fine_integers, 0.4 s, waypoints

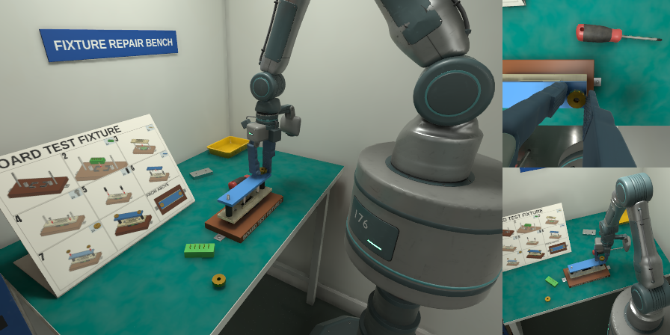R 299 -313 109, 1 0 -100, -93 -37 -1, 33. Base. Camera 589 408 483, -29 -86 -43, -95 32 0
29862,-31290,10912,-25964,17596,-77,3288,0,0,0

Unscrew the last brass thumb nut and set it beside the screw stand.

29557,-30986,10910,-25084,18862,-105,3852,-5,3,-2
